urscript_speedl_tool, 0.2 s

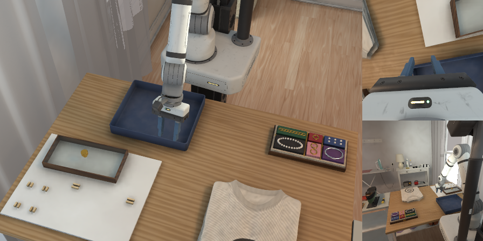R -42 1138 939, -9 94 -32, -91 5 42, 44. Base. Camera 1248, 0 75 66, 100 0 0

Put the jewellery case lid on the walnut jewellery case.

speedl(in_tool([0.124, 0.246, 0.029, -0.11, 0.07, 0.07]), a=5)
rq_move(154)
set_base([0.000, 0.000, 0.00])
